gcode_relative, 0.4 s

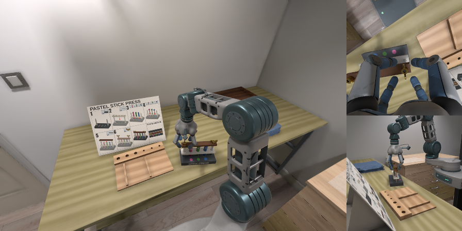R 496 -84 143, 0 0 -100, 94 34 0, 55, tips 0 -37 157, 36 0 158, 0 37 158, -37 0 157. Base. Camera 22 136 724, 75 -24 -61, -31 -95 0

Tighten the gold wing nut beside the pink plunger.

G91 G1 X0.0 Y0.0 Z0.0 A0.0 B0.0 C0.0 S31.4
M100 (thumb) 0.0 12.6 0.2
M100 (index) -12.2 0.0 -0.1
M100 (middle) 0.0 -11.9 0.1
M100 (ring) 12.8 0.0 0.0
